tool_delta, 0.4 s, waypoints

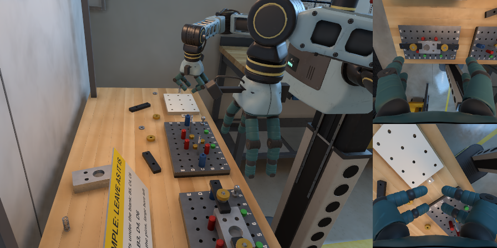R 53 399 955, 6 99 11, 90 0 -44, 21, tips 19 -19 110, 19 18 109, -19 19 109, -19 -18 109. L 133 265 397, 0 100 0, -18 0 98, 112, tips 19 66 131, 19 -66 131, -19 -66 131, -19 66 131. Base. Camera 516, 4 50 87, 100 -9 0

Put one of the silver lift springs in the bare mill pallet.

R643412524496502537499t500500500i500500500m500500500r500500500 L500500500500500500500 B500500500
